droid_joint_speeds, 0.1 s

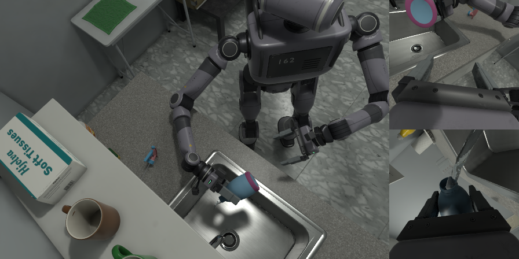R joints 44 52 -32 78 -60 45 54, 614 -295 121, 65 73 -21, -45 14 -88, 69. L joints 61 13 -56 92 -98 58 -23, 458 -110 125, 7 -86 -50, -100 -8 0, 94. Torso joints 380. Camera 793 -303 1126, -42 -11 -90, 6 99 -15

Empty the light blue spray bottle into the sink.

[0.05, 0.10, -0.22, 0.05, 0.17, -0.18, 1.27, 0.33, 0.00, 0.00, 0.00, 0.00, 0.00, 0.00, 0.00, 0.00, 0.000]
